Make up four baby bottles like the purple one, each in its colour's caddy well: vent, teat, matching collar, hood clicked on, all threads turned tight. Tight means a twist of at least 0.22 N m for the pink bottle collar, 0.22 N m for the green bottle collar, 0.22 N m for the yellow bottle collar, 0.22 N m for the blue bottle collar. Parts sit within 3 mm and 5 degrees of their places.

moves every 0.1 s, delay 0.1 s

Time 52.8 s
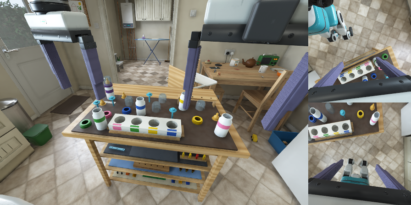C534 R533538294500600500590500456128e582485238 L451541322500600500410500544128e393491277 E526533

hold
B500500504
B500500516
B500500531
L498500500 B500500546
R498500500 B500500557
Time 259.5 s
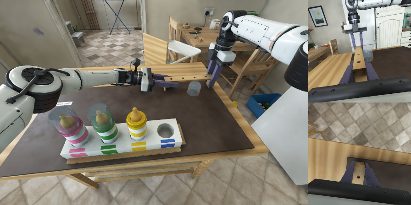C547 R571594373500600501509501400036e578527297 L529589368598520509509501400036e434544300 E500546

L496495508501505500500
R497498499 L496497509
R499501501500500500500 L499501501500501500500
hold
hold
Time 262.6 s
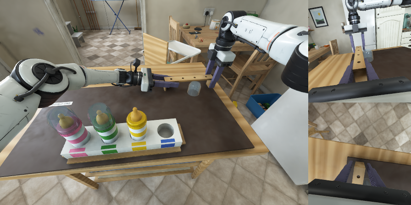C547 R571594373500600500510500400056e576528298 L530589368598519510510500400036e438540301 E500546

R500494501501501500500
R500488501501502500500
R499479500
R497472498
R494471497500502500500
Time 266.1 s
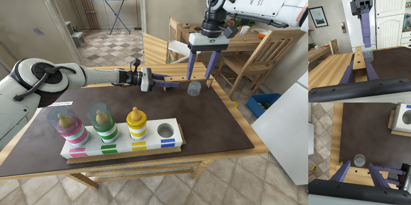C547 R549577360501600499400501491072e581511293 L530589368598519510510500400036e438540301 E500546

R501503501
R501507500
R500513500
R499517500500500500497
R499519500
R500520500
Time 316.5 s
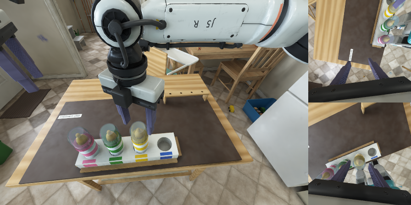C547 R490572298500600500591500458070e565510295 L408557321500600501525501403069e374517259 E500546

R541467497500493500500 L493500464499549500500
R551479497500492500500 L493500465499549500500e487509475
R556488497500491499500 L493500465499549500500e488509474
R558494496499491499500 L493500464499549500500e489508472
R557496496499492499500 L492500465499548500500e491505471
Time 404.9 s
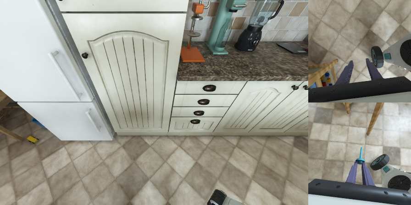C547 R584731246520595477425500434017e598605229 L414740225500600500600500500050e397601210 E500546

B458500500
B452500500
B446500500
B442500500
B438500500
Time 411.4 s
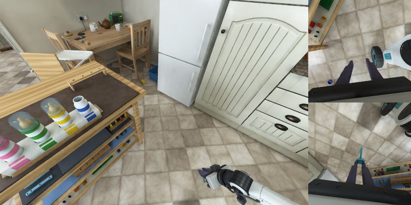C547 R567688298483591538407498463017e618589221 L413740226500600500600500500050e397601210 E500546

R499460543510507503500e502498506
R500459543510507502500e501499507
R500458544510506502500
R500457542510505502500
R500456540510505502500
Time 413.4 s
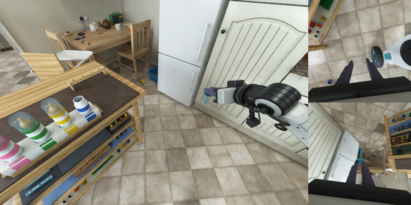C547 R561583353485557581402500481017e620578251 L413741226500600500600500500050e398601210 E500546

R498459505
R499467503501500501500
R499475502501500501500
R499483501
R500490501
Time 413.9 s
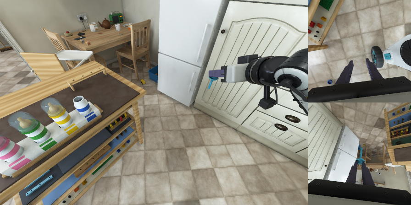C547 R561566355484554582402500481017e618573260 L413741226500600500600500500050e398601210 E500546

R500495501
hold
hold
hold
B500500502
B500500509
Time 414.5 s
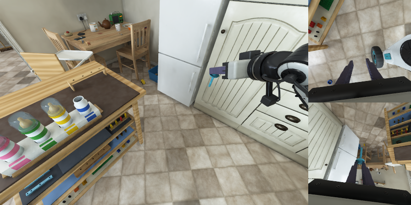C547 R561565355484554583402500481017e618573260 L413741226500600500600500500050e398601210 E500546

B500500519
B500500529
R499500500 B500500538
B500500547
R499500500 L500500499 B500500555
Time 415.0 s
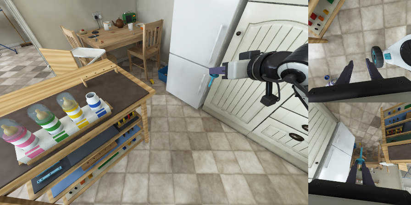C547 R560565355484554583402500481017e619573258 L413741226500600500600500500050e397601212 E500546

R499500500500499500500 B500500561
B500500567
B500500572
R499500500 B500500576
B500500579
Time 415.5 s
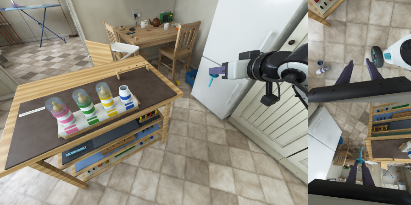C547 R560565355484554582402500480017e619573257 L413741225500600500600500500050e397601213 E500546

B500500580
B500500580
B500500579
B500500576
B500500572
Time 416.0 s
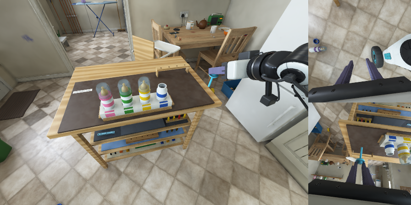C547 R560565355484554582402500481017e618573261 L414741225500600500600500500050e398601210 E500546

B500500567
B500500561
R501500500 B500500553
B500500545
B500500537
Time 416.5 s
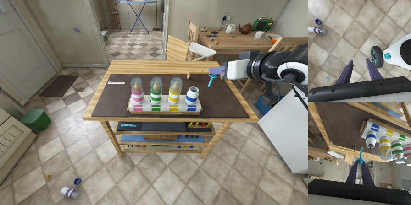C547 R560565355484554582402500481017e618573260 L414741225500600500600500500050e398601210 E500546

B500500528
R501500500 L500500501 B500500518
B500500508
R502500499
R501500499
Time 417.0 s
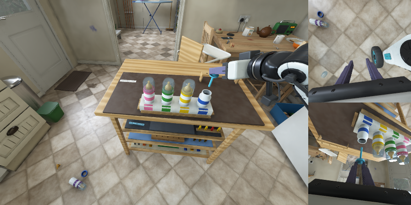C547 R561565355484554582402500481017e618573260 L414741226500600500600500500050e398601210 E500546

hold
hold
R501509499
R502519498
R502526499
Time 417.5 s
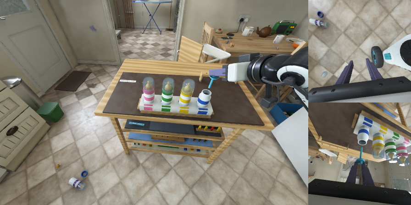C547 R561569354484554582402500481017e619574257 L414741226500600500600500500050e398601210 E500546

R501530499
R500528500
R500521500
R500514500
R500508500
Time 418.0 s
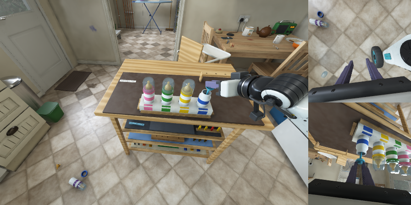C547 R561582354483554582402500480017e620578250 L414741226500600500600500500050e398601210 E500546

R500504500
hold
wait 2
R500501500
R500503501
R499505501
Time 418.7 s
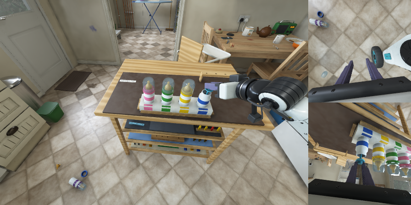C547 R561583354484554582402500481017e619579250 L413741226500600500600500500050e398601210 E500546

R499506501
R500506500
R500505500
R500505500
R500505500
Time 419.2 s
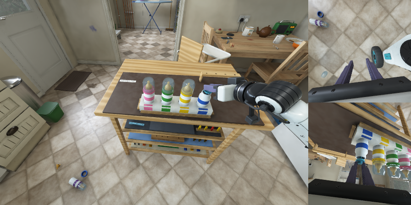C547 R561586355483554582402500480017e619580249 L413741226500600500600500500050e398601210 E500546

R500505500
R500504500
R500504500
hold
R500500500500500500500
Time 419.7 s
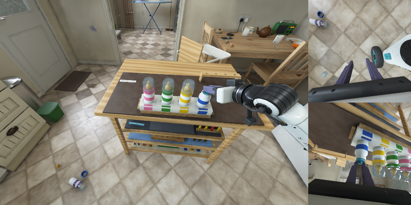C546 R561587355483554583402500480017e619581248 L414741226500600500600500500050e398601210 E500546

hold
hold
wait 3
R500500500499500500513
hold
hold
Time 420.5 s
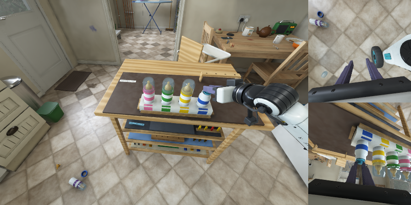C547 R561587355483554582402500480021e619580249 L414741226500600500600500500050e398601210 E500546

hold
R500500500500500500514
hold
hold
R501497499
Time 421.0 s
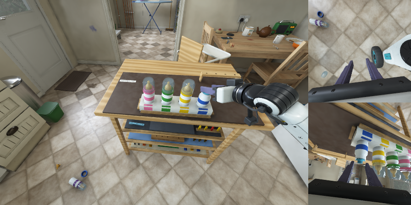C547 R561588355483554582402500480044e619581249 L413741226500600500600500500050e398601210 E500546

R501493498
R501489497
R501485496
R501484494
R501485493
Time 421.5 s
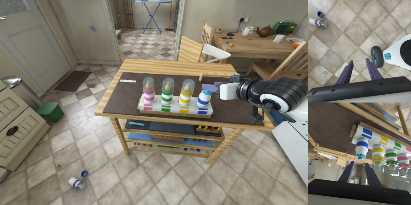C547 R562581353484554582402500480044e620578250 L413741226500600500600500500050e398601210 E500546

R501487492
R501490493
R501494495
R501496498
R501498499
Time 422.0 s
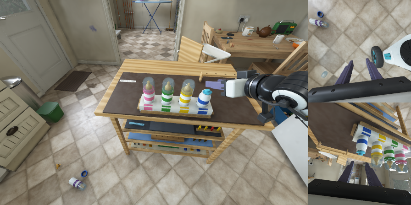C547 R562577350483554582402500480044e622576250 L414741226500600500600500500050e398601210 E500546

hold
hold
R500503501498500499500
R499506501496500499497
R499508502493500499500
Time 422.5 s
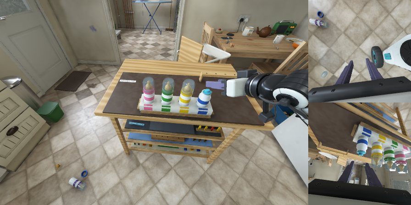C547 R562577350484557581402500480044e621576251 L414741226500600500600500500050e398601210 E500546

R499511502491500498500
R499512503490500497500
R499512503490500498500
R499512505494500499500
R499512507
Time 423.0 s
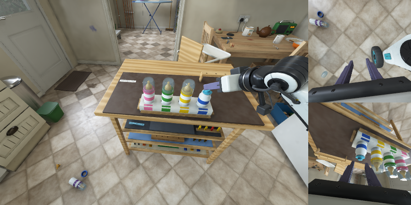C547 R562583351486569571402500480041e618575258 L414741226500600500600500500050e398601210 E500546

R499510507
R499508506
R499505504
R499503502
hold
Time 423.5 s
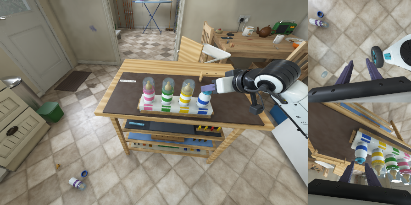C547 R561587354486569571402500480041e616577259 L414741226500600500600500500050e398601210 E500546

hold
R501500500500500500468
hold
hold
hold
hold
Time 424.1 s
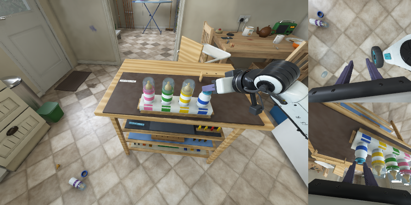C547 R561588354486569571402500480020e616577259 L413741226500600500600500500050e398601210 E500546

hold
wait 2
R500499500
R500497500501500500500
R500496501506500501500
R500497501511500503500
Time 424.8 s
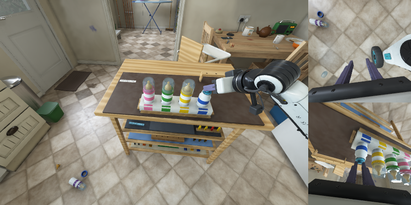C547 R561587354486568572402500480017e617577257 L414741226500600500600500500050e398601210 E500546

R500498500514500504500
R500498499514500503500
hold
R500499500503500500500
hold
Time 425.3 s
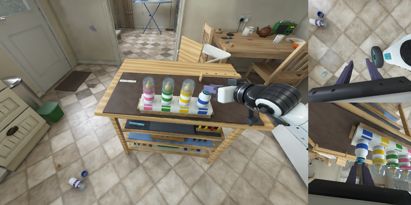C547 R561586354483553583402500480017e620580248 L413741226500600500600500500050e397601210 E500546

hold
hold
R500502500
R500504500
R499505500
R499504500
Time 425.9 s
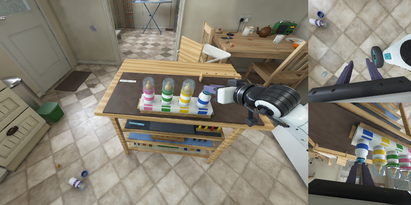C547 R561587354483552584402500480017e620580247 L414741226500600500600500500050e398601210 E500546

R500503500
R500502500
hold
hold
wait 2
R501501500500500500513
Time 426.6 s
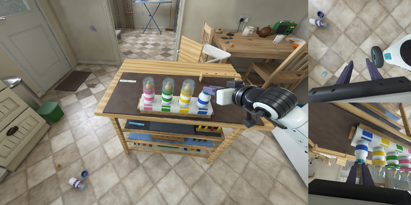C547 R561588355483552584402500480017e619581247 L414741226500600500600500500050e398601210 E500546

hold
hold
R500501500
hold
hold
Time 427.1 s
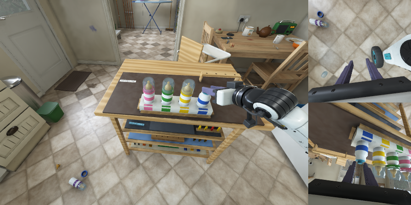C547 R561588354483552584402500480030e620581246 L414741226500600500600500500050e398601210 E500546

R500499500500500500514
hold
hold
R500496499
R500492498
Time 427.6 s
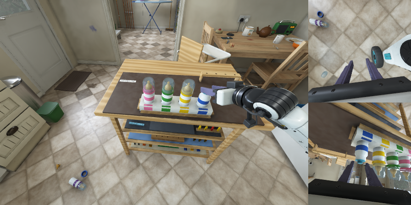C547 R561588354483552584402500480044e620581246 L414741226500600500600500500050e398601210 E500546

R500488497
R501484496
R502483494
R502484492
R502487492
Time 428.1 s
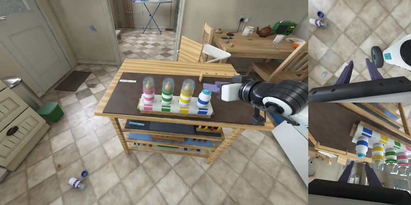C547 R562580352483552584402500480044e621578248 L413741226500600500600500500050e398601210 E500546

R501490494
R501493496
R500496498
R500498499
hold
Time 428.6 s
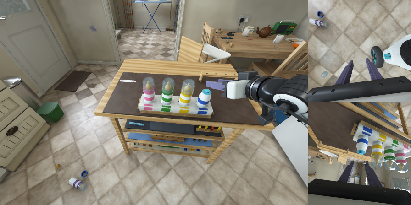C547 R562576349483552584402500480044e623576248 L413741226500600500600500500050e398601210 E500546

hold
hold
R502504493498500500511 L498497505500505500503
R505509483496500499539 L495493511500512500513
R510517470493500499500 L490488520500524500500
R514525459491500499540e523474463 L487484527500534500515
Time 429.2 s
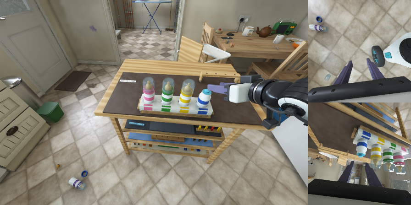C547 R564579344484555582402500480044e624574245 L412739229500600500599500487063e395600212 E500546

R513530459490500498500 L487483529500537500500
R510532463490499498500 L488484526499538500507
R508537467490499499500 L489486523499538500500
R506541469490498499500 L491488520500538500505
R505545470490497498500 L494491516500538500500e493489527
